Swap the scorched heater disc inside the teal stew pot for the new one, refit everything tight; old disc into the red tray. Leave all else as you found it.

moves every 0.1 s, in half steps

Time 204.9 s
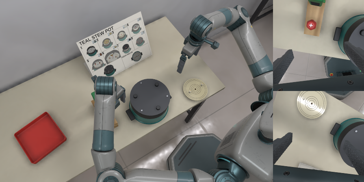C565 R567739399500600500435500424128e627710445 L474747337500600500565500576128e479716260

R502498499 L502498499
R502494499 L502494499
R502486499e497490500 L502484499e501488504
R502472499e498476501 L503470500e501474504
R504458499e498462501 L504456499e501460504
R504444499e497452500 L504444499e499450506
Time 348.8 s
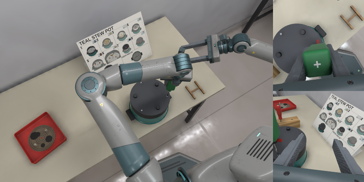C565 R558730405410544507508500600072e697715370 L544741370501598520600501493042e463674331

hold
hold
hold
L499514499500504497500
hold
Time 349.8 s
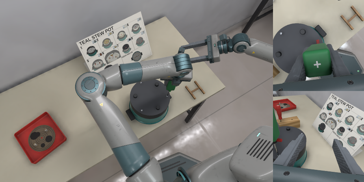C565 R558730405410544507508500600072e697715370 L544741370501598520600500495042e463674331

L500496497501496499500
L500484497
L500472497
L500462497501502499500
L493464499500506500500
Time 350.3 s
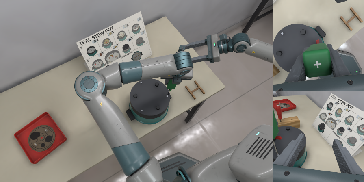C565 R558730405410544507508500600072e697715370 L544737370501598521600500495042e463672330

L464474516500506500500
L432484536
L406492549
L396496554
L395494556e453508462
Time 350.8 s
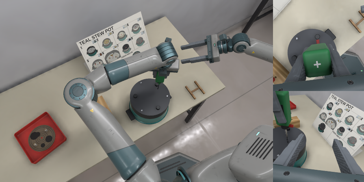C565 R558730405410544507508500600072e697715370 L528735379502598520600499493042e454673324

L398494555
L398492555
L403494552
L429496536
L463496517
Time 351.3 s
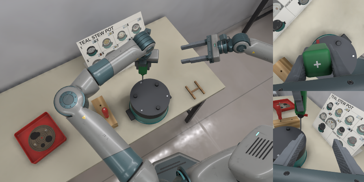C565 R558730405410544507508500600072e697715370 L509734390502598520600499493042e447675318

hold
hold
hold
hold
L498510496500502500500
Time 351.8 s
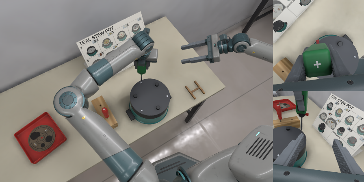C565 R558730405410544507508500600072e697715370 L509734390501598520600500493042e446675317

L498522496
L500528494
L500524494
L500522497
L500524497
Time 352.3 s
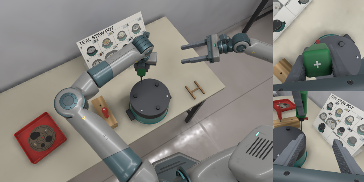C565 R558730405410544507508500600072e697715370 L508740390502598520600500492042e446678317

L500518497
hold
hold
hold
hold
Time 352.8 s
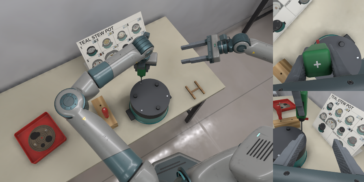C565 R558730405410544507508500600072e697715370 L509740390501598521600500492042e446679317

hold
L498516496
hold
L498518496
hold
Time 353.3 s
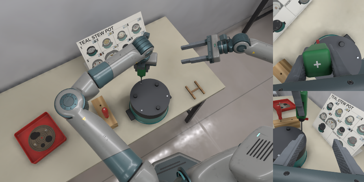C565 R558730405410544507508500600072e697715370 L508740390501598521600500492042e446679317

hold
L499518499
hold
hold
hold
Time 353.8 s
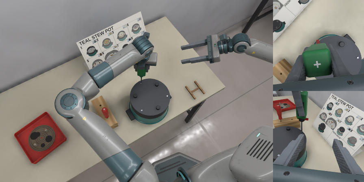C565 R558730405410544507508500600072e697715370 L509740390501598520600500492042e446679317

L498518496
hold
hold
hold
hold
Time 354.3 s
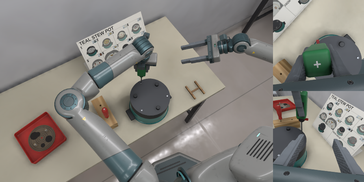C565 R558730405410544507508500600072e697715370 L509741390501598521600500492042e446679317

hold
hold
hold
hold
L500514497500502500500
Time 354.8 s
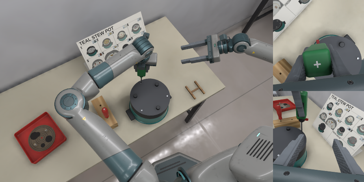C565 R558730405410544507508500600072e697715370 L508741390501598521600500494042e446679317

hold
hold
hold
hold
hold
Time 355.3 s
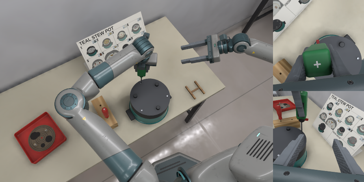C565 R558730405410544507508500600072e697715370 L509741390501598521600500494042e446679317

hold
hold
hold
hold
R454500477 L500510497
R409500454 L500504497
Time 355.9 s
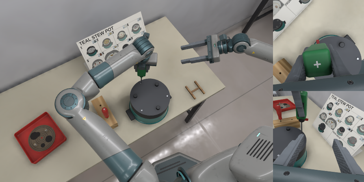C565 R557730404410544507508500600072e696715371 L509741390501598521600500494042e446679317

R374498436 L498500496500500500500
R365496431 L497496497500498500500
R364496430e376526555 L498484496500496500500
R372496432 L498472496500498500500
R410496450 L500462497500502500500
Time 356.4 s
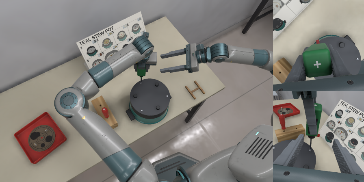C565 R532730392410544507508500600072e672720382 L508740390501598520600500496042e446678317

L503458497500508500500
L504452498
L504444498
L503456497
R500498497
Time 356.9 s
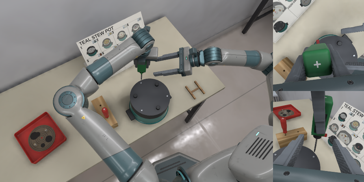C565 R524730387410544507508500600072e666722384 L509730390501598520600500492042e447673317

hold
L500496497
hold
hold
R477510498
R452522499
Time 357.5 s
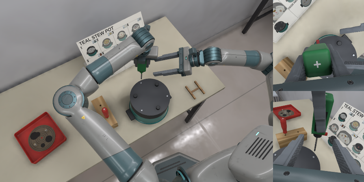C565 R523730388410544507508500600072e665723384 L509729390501598520600500492042e447673317

R432534500
R426534500
R433532499
R445526495e446518505
R466516490e465512503
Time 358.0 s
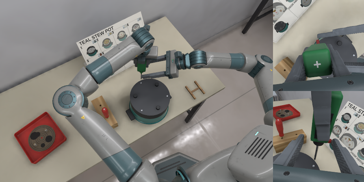C565 R508738388410544507507500600072e651729385 L508729390501598520600500492042e447673317

R484506485
R495500482
R499498480
R499498483
R501498490
